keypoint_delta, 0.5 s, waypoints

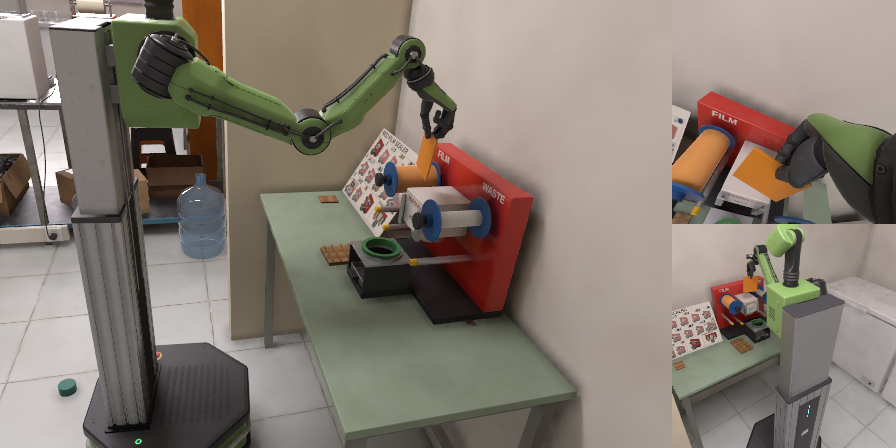R 268 330 1211, -3 99 9, 99 3 10, 0, tips 14 39 124, 22 54 125, 5 54 125, -10 43 56. Base. Camera 775, 3 44 90, 100 -8 0

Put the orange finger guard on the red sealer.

R473572517505501474513500483t502520492i498488494m500488493r500500500 B500500500
